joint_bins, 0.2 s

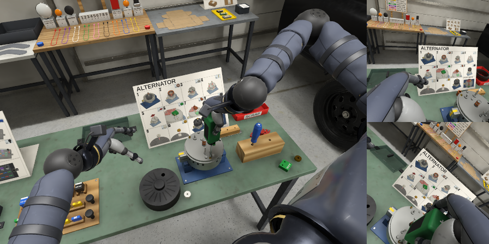R joints 103 19 -96 126 65 -96 116, 427 -12 316, 1 3 -100, 99 -17 0, 35, tips 18 22 124, 21 72 125, 3 72 125, -13 67 121, -28 68 109. L joints 66 71 -70 105 115 -42 18, 522 214 303, -18 -68 -71, -97 26 0, 96, tips 15 12 123, 24 -106 124, 6 -106 125, -10 -40 66, -22 -39 59. Torso joints 840. Base. Camera 101 312 804, 58 -39 -71, -59 -80 -4

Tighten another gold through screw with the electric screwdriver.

125 128 125 127 124 130 128 55 128 128 128 128 128 128 128 128 128 128 128 128 128 128 128 128 127 128 127 128 128 128 255 128 128 128 128 128 128 128 128 128 128 128 128 128 128 128 128 128 128 128
